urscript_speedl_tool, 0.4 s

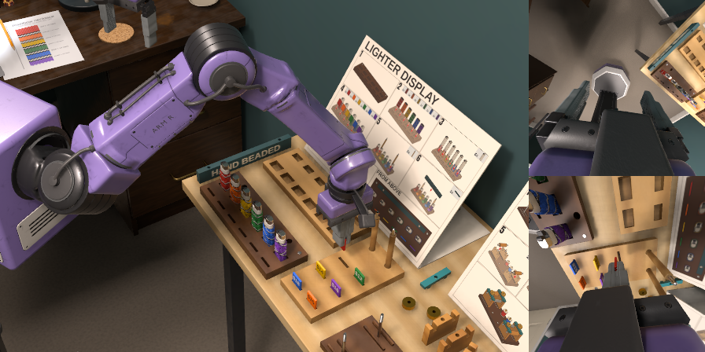R 148 1135 1020, 0 100 0, 86 0 51, 3. L -275 901 1372, 0 100 0, 86 0 -51, 94. Base. Camera 1225, 0 69 72, 100 0 0

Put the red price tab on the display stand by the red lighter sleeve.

speedl(in_tool([0.189, -0.119, -0.052, 0.00, 0.00, 0.00]), a=5) # right
rq_move(255) # right
speedl(in_tool([0.000, 0.000, 0.000, 0.00, 0.00, 0.00]), a=5) # left
rq_move(0) # left
set_base([0.000, 0.000, 0.000])
